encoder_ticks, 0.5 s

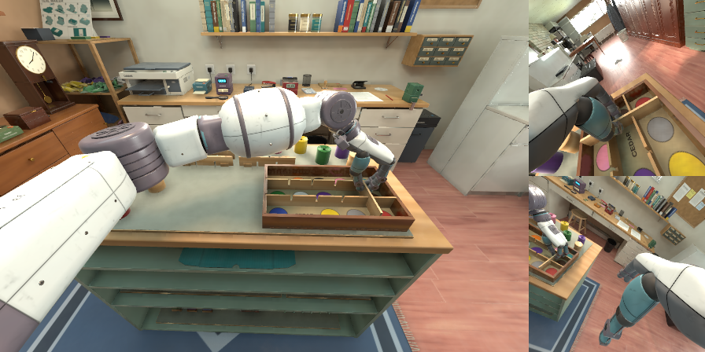R joints 36 81 49 116 89 -103 20, 511 -557 336, 0 0 -100, 100 0 0, 119, tips 21 -14 152, 30 130 154, 6 130 155. L joints 119 14 -81 88 95 -57 -17, 710 -253 63, -1 -8 -100, -4 100 -8, 1, tips 21 -46 153, 29 -67 155, 6 -68 154. Torso joints 287. Base. Head 4 38. Camera 262 6 429, 79 6 -61, 7 -100 0
2455,2973,2600,3365,3055,876,2271,119,21,-14,152,30,130,154,6,130,155,3405,2205,1125,3049,3134,1401,1854,1,21,-46,153,29,-67,155,6,-68,154,287,0,0,2048,2094,2476

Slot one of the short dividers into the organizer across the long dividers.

2455,2972,2600,3365,3054,876,2271,119,21,-14,152,30,130,154,6,130,155,3400,2206,1114,3048,3133,1413,1850,0,21,-55,150,29,-61,152,6,-64,152,288,0,0,2048,2092,2476
